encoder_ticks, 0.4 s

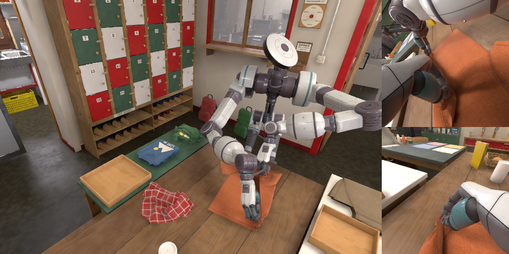R joints 87 17 -51 77 35 -62 62, 946 51 47, 6 45 -89, 99 -14 0, 0, tips 22 54 153, 29 72 153, 6 64 154. L joints -49 146 64 126 45 -78 93, 638 38 63, 2 16 -99, -99 12 0, 0, tips 22 -55 153, 29 -67 153, 6 -64 155. Torso joints 352. Base. Camera 1667 4 902, -80 -32 -51, -38 92 2
3043,2245,1463,2928,2441,1338,2758,0,22,54,153,29,72,153,6,64,154,1495,3714,2781,3482,2559,1164,3109,0,22,-55,153,29,-67,153,6,-64,155,352,0,0,2048

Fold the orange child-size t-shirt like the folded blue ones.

3024,2251,1475,2928,2450,1369,2756,0,26,87,137,29,56,146,7,52,148,1427,3715,2818,3470,2520,1128,3091,0,26,-87,137,29,-49,145,7,-52,149,350,0,0,2048
